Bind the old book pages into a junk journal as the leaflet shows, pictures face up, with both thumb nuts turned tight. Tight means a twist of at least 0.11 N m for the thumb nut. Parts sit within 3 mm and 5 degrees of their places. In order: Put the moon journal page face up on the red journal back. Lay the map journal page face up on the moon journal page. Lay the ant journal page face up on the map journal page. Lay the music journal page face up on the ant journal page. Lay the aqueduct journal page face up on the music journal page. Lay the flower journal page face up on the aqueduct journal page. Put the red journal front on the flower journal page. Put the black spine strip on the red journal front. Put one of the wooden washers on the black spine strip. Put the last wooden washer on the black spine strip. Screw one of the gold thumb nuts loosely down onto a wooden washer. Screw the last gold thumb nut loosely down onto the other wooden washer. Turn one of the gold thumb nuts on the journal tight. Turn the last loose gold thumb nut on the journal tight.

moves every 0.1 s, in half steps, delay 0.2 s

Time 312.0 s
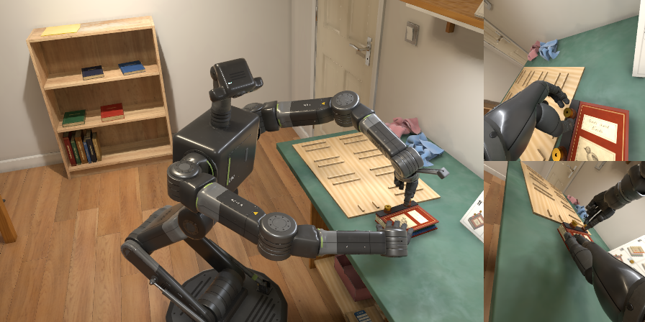C531 R598739504510597521537477590029t555604574i527643596m504653602r482645597l460623585e511686467 L624722549499600500457500410031t515476624i524430625m507431625r490460566l478461559e578659595

Rm500477519 Lt501493498i499503499m499502499r500500497l501500498
Rm500477519 Lt501490496i499501498m499501498
Lt501490497r500500497l501499497
Rm500477520 Lt501490497i500503499m500504499r500500497l501499497
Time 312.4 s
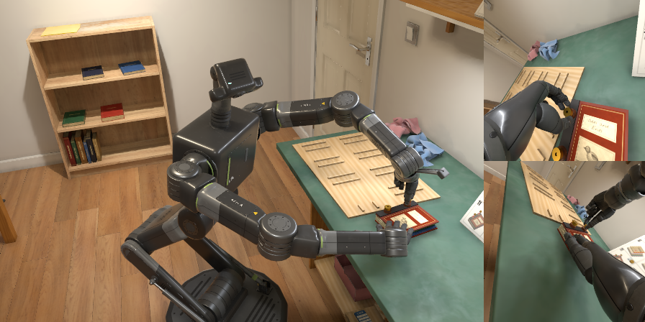C531 R598739504510597521537477590029t555604574i527643596m504653602r482645597l460623585e511686467 L624721549499600500457500410020t515470624i523436625m506436625r490459564l479461558e578659595

Lt501491498
L500498504499512498500r500500497l500500498
L502498503499534498500i500502500r500500497l500500498e505484527
L503498505500562500500t501491498i500503500l500500498
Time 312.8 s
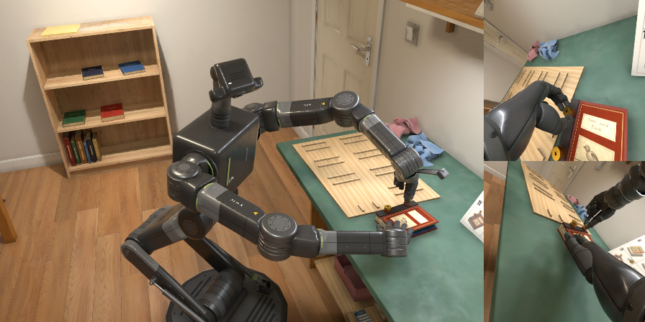C531 R598739504510597521537477590030t555604574i527643596m504653602r482645597l460623585e511686467 L624722549499600500457500410015t515469623i523439624m506439624r490460561l479460555e578659595

L503498505500586500500r500499497l500499498e508474574
L503498505500602500500t500490497l500499498
Rm501477519 L502498503500608500500i499503499m500502500e505486599
L502498503499608498500t498490497r500499499l500499499
